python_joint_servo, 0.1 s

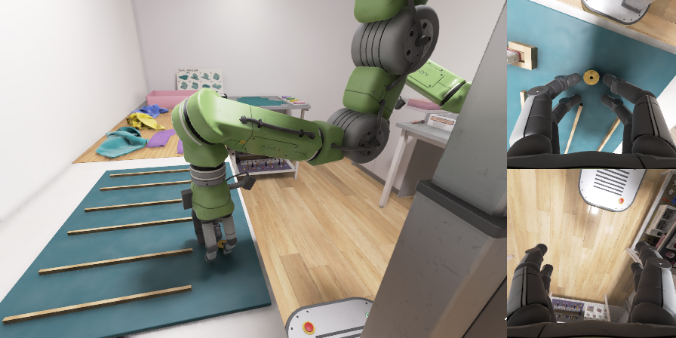R joints -26 -43 68 90 113 156 33, 332 -71 136, 0 0 -100, -28 96 0, 126, tips 18 -74 147, 18 74 147, -18 74 147, -18 -74 147. L joints 99 -29 30 105 129 135 47, 39 455 31, 0 0 -100, -96 -29 0, 31, tips 18 24 147, 18 -24 146, -18 -24 146, -18 24 146. Torso joints 760. Base. Camera -317 451 370, 88 -18 -44, -19 -98 2
right.servo_j([-0.462, -0.745, 1.192, 1.575, 1.969, 2.730, 0.575])
right.gripper.move(0.126)
right.move_thumb(0.018, -0.074, 0.147)
right.move_index(0.018, 0.074, 0.147)
right.move_middle(-0.018, 0.074, 0.147)
right.move_ring(-0.018, -0.074, 0.147)
left.servo_j([1.728, -0.505, 0.523, 1.835, 2.260, 2.357, 0.826])
left.gripper.move(0.031)
left.move_thumb(0.018, 0.024, 0.147)
left.move_index(0.018, -0.024, 0.146)
left.move_middle(-0.018, -0.024, 0.146)
left.move_ring(-0.018, 0.024, 0.146)
torso.move(0.760)
base.move(0.000, 0.000, 0.000)

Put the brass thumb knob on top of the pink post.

left.servo_j([1.727, -0.499, 0.501, 1.834, 2.282, 2.324, 0.849])
left.gripper.move(0.032)
left.move_thumb(0.018, 0.023, 0.147)
left.move_index(0.018, -0.024, 0.147)
left.move_ring(-0.018, 0.025, 0.146)
base.move(0.000, 0.000, -0.001)
